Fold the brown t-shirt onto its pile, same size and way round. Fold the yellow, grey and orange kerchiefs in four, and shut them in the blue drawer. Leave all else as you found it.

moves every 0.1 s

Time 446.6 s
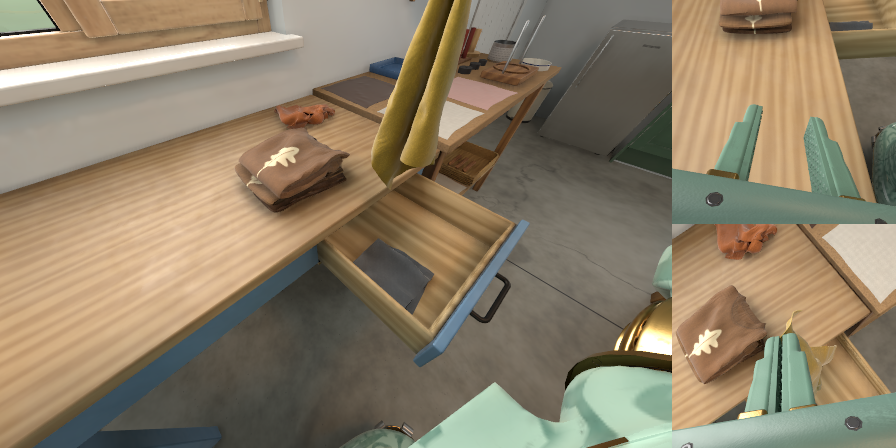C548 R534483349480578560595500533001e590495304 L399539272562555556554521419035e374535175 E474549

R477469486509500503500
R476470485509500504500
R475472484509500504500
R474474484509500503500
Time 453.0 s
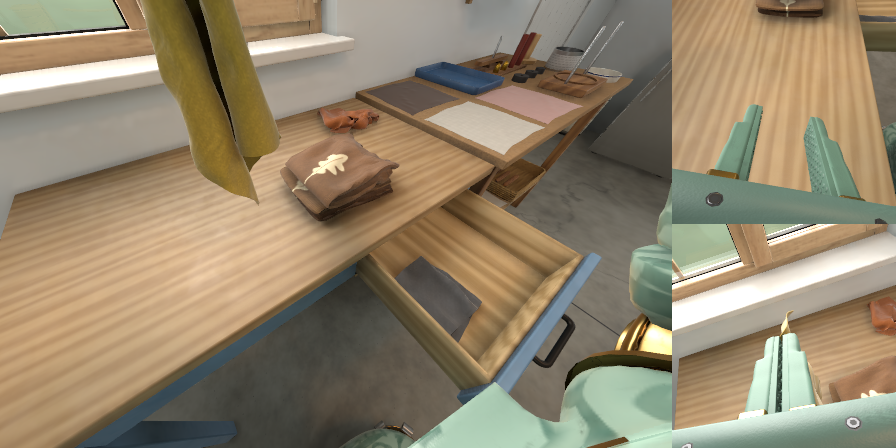C548 R471459316461546580590500544001e543477295 L399539272562555556554521419035e374535175 E474549

B521503528
B521503528
B520503526
B519503523
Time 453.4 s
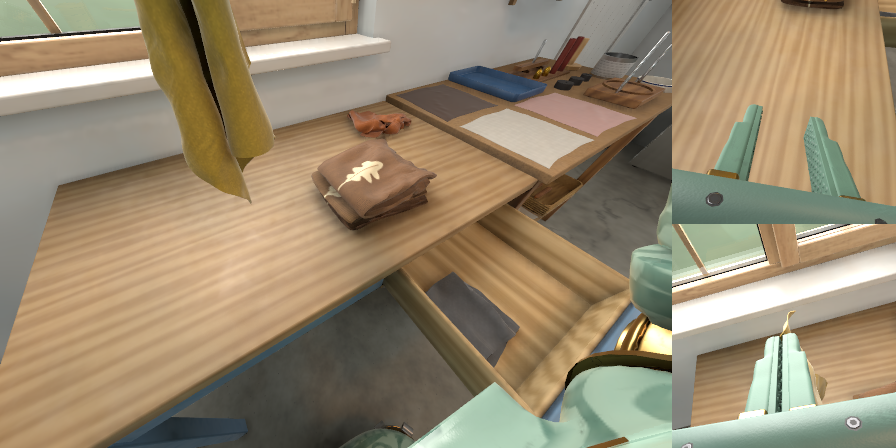C548 R471459316461546580590500544001e543477295 L399539272562555556554521419035e374535175 E474549

B516502521
B513502518
B511501514
B508501510
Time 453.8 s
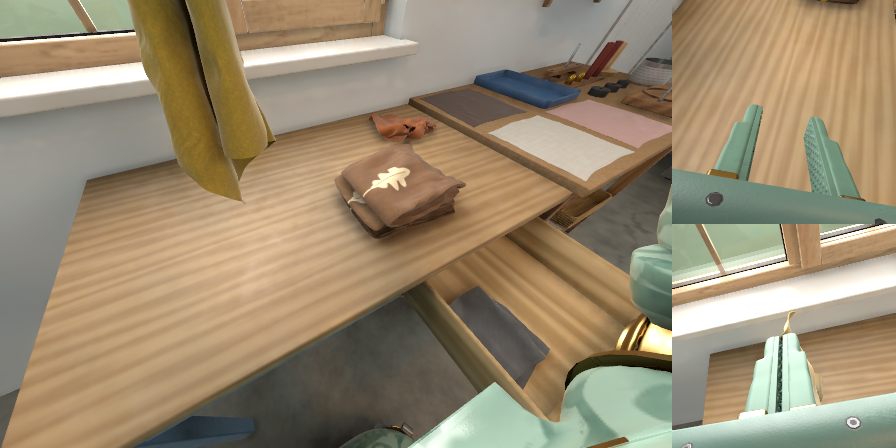C548 R471459316461546580590500544001e544477294 L399539272562555556554521419035e374535175 E474549

B505501506
hold
hold
hold
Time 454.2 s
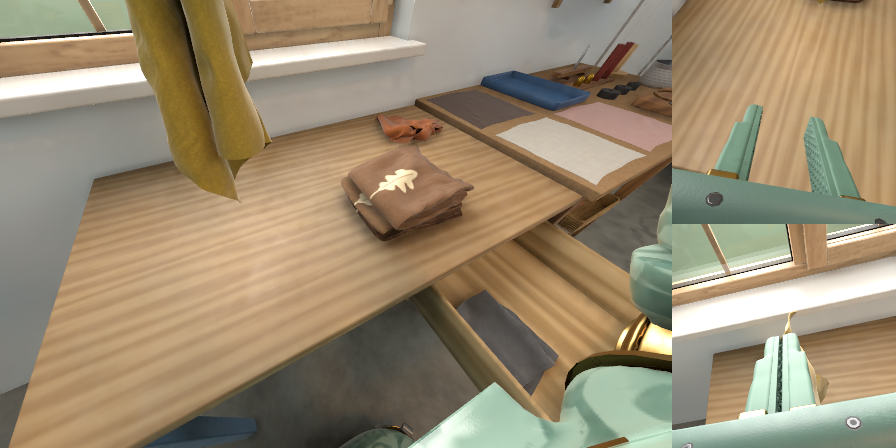C548 R471459316461546580590500544001e545477294 L399539272562555556554521419035e374535175 E474549

hold
hold
hold
E505494
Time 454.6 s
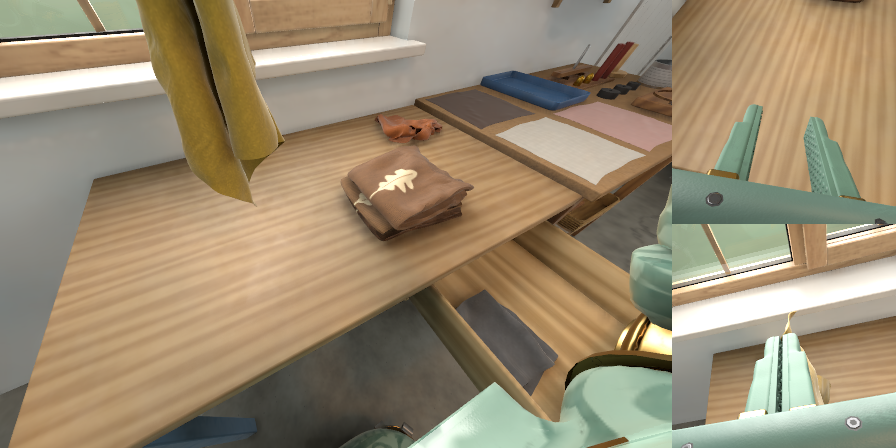C548 R471459316461546580590500544001e545477294 L399539272562555556554521419035e374535175 E474549

E524471
E551438
E577407
E591391
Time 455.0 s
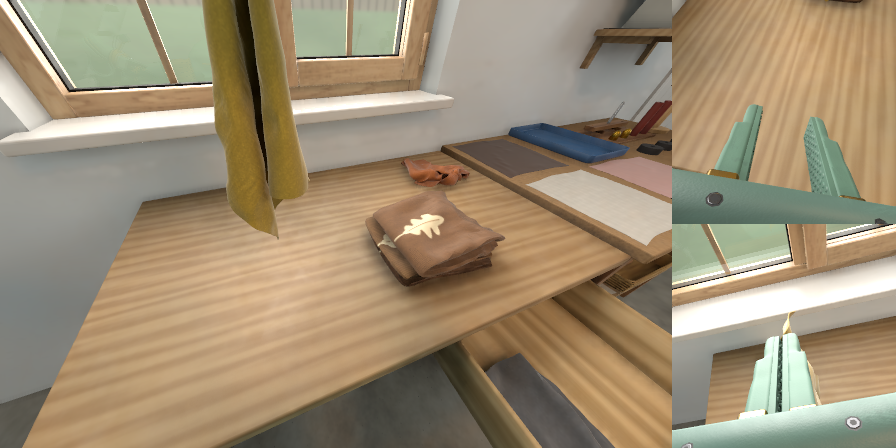C537 R485464318474546585596500529001e555482284 L408544286570555545540521411035e368540195 E484537

E588395
E567420
hold
hold
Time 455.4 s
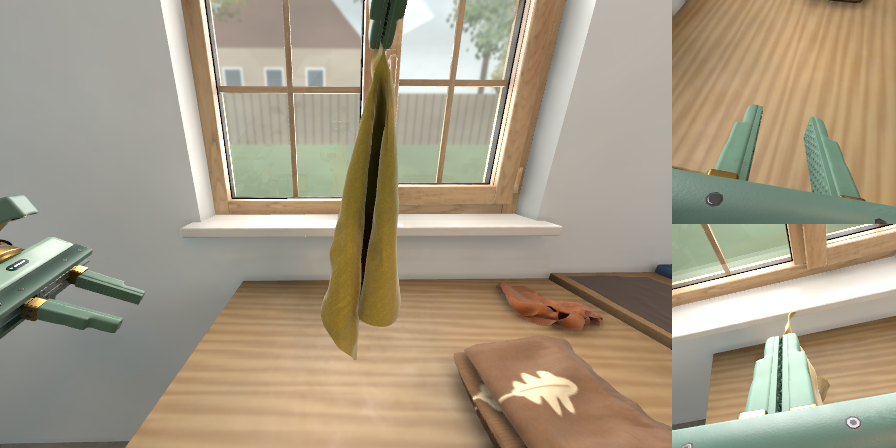C516 R515474317502546589600500498001e571492263 L432554311581555521511521403035e365550236 E502516

hold
hold
hold
hold
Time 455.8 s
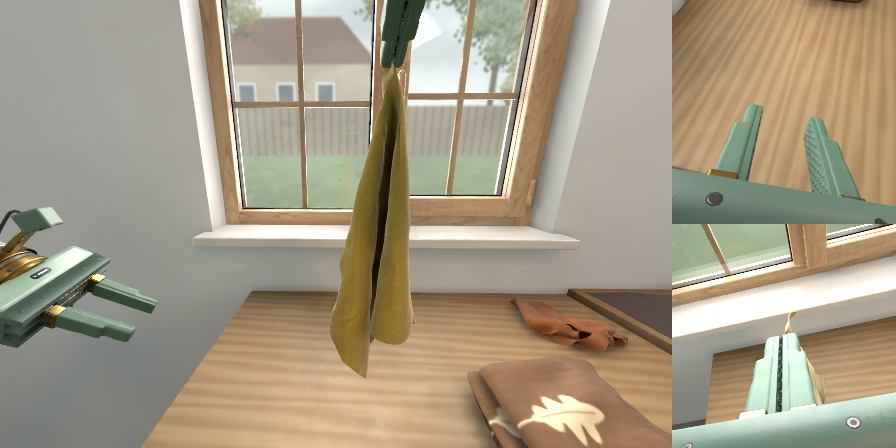C514 R517474317503546589600500496001e572492262 L433555312581555519509521403035e365550239 E503514

hold
hold
hold
hold
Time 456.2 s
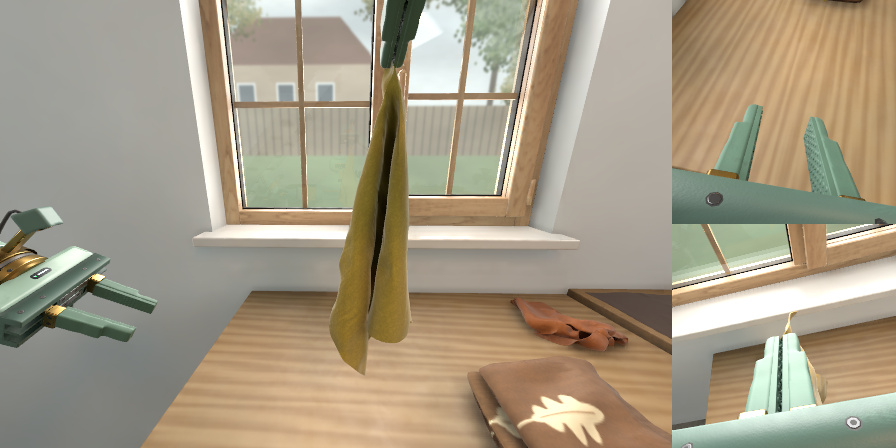C514 R517475317503546589600500496001e572492262 L433555312581555519509521403035e365550239 E503514

hold
hold
hold
hold
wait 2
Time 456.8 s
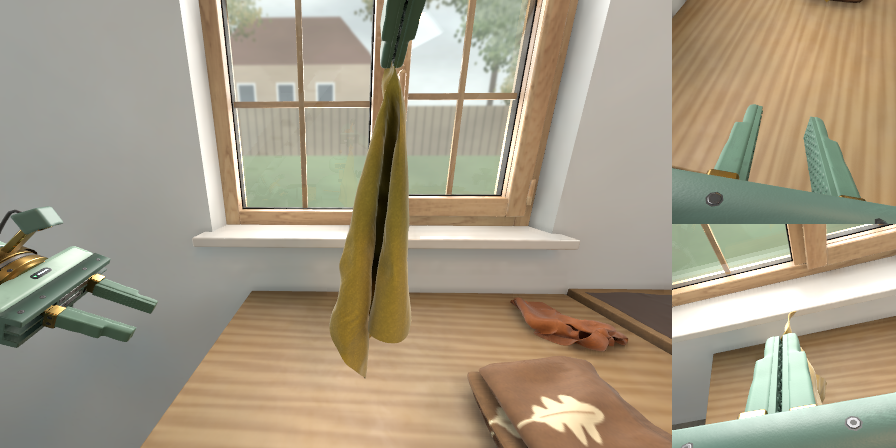C514 R517475317503546589600500496001e572492262 L433555312581555519509521403035e365550239 E503514

hold
hold
hold
R500499499500498500500 L502498500
R500499499500496500500 L503498501499501499500
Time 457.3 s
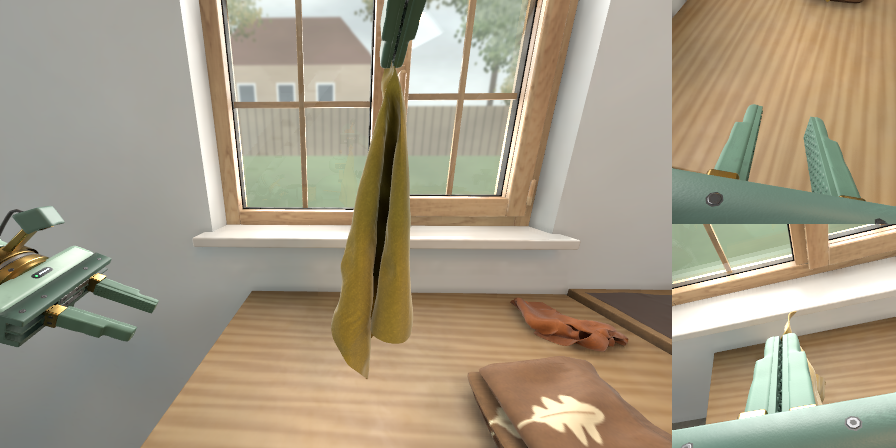C514 R517474317503546589600500497001e572493262 L434555313581555519509521403035e365550239 E503514

R501499499500494500500 L505497501499502497500
R502500500500492500500 L507496502498502496500
R501500500500490500500 L509494503498502496500
R501499499500489500500 L511494503498503496500
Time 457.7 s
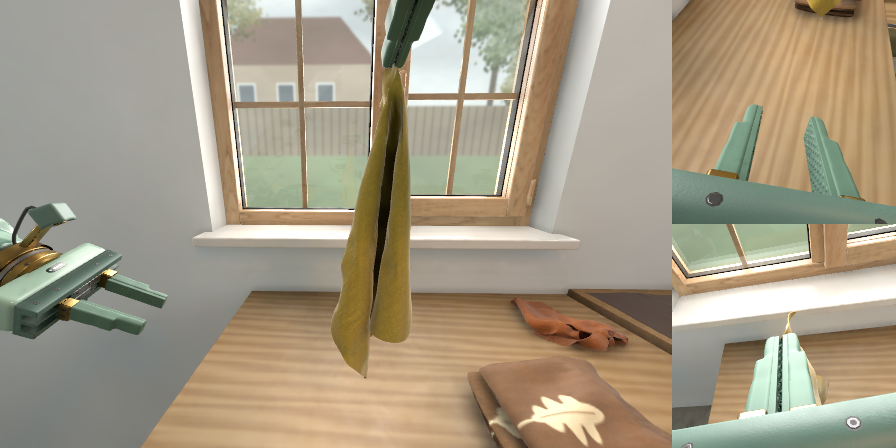C514 R517475317491546589600500510001e575496265 L437553314585551515506518402035e366550243 E503514

R501499499500489500500 L511494503498503496500
R501499499500488500500 L511494503498503496500
R501499500500488501500 L511494503497503495500
R501500500500488501500 L512494503497503495500
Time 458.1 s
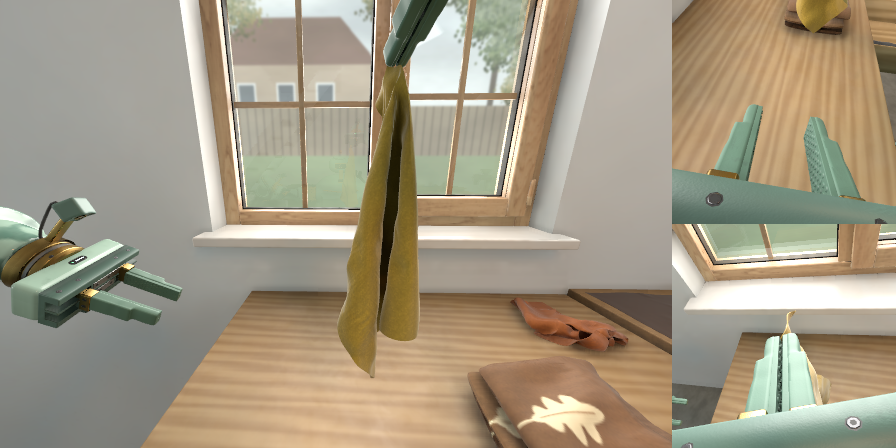C514 R518474317476545586596501527001e580500268 L442551316588546509503514401035e368551248 E503514

R500500499500488500500 L511494503498503496500
R500499499500488500500 L511494503498503496500
R500499499500488500500 L511494503498502495500
R500499500500489500500 L513494503497502495500
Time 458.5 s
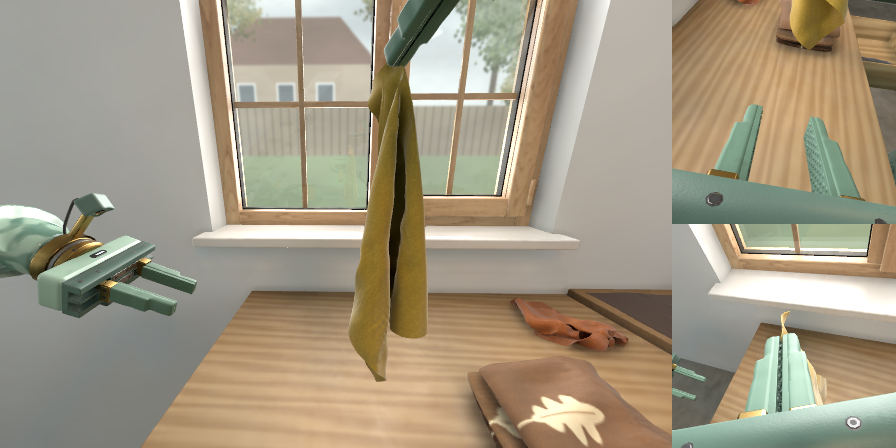C514 R518474317462545581590500543001e582505272 L446549317591540504500510401035e370551252 E503514

R500499499500489500500 L512494503497503496500
R500499499500488500500 L512494503498503496500
R500500499500488500500 L512494503498503496500
R500500499500488500500 L513494503498502496500
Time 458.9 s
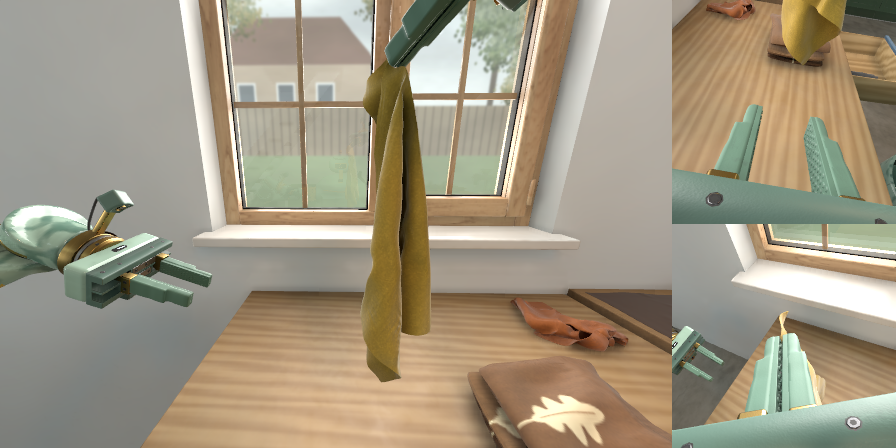C514 R518474317449545573582500557001e583510274 L451546319594535499496507400035e373552257 E503514

R500500499500488500500 L513494503498502496500
R500500499500488500500 L513494503499502496500
R500500499500488500500 L513494503499502497500
R500501499500488500500 L513494503498502497500
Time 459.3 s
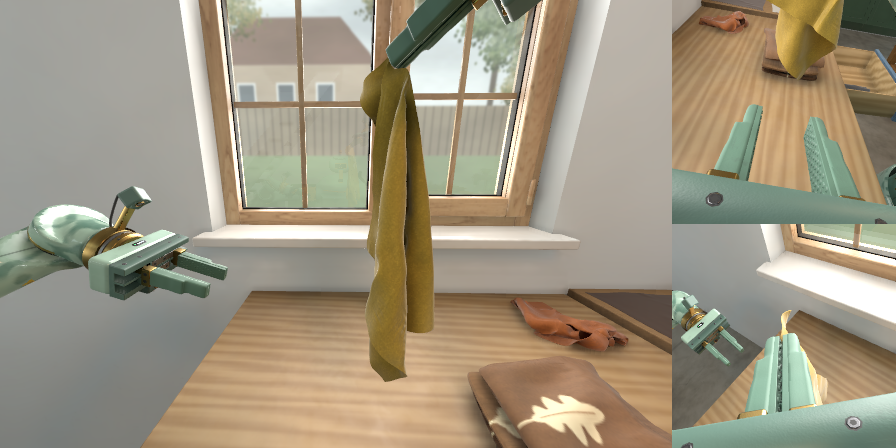C514 R518475317437545563571500571001e584513277 L457544320595530495494505400035e376553262 E503514

R500501499500489501500 L513494503498502497500
R500501500500489501500 L513495503498502496500
R500501500500488500500 L514495503498502496500e507499509
R500501499500488500500 L514494502499502497500
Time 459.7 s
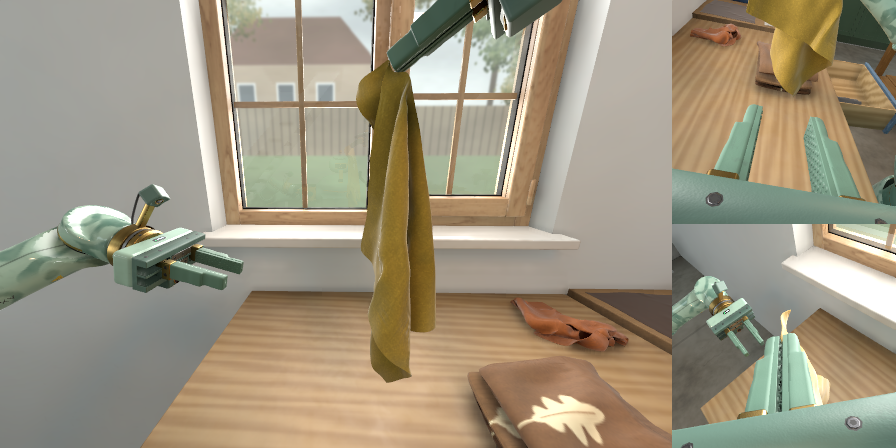C514 R518476317427545552558500581001e583517279 L463542322596525491491502400035e379553266 E503514

R500501499500488500500 L514494502499502497500
R500501499500489500500 L514494502498502497500
R500502500500490500500 L513495503498502497500
R500501499500491500500 L511495502499501497500
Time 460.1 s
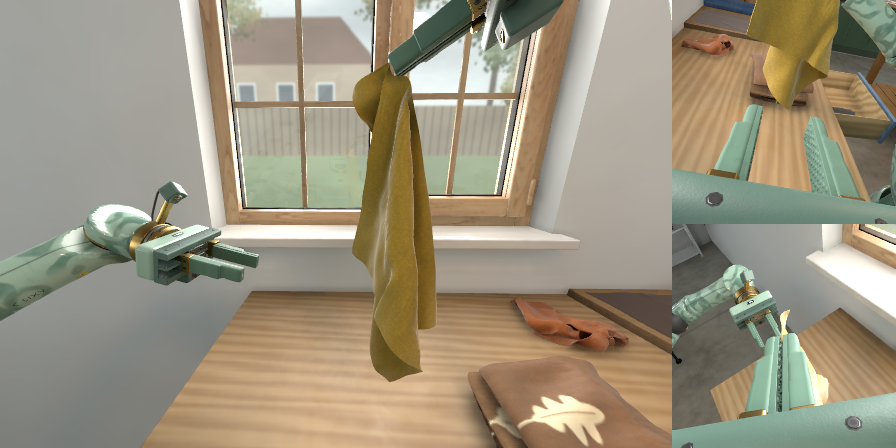C514 R518477318420545540545500589001e582519280 L468540324597521488488501401035e383553270 E503514

R500501499500493500500 L509496501499501498500
R500500499500495500500 L506497500
L503498500500500499500
hold
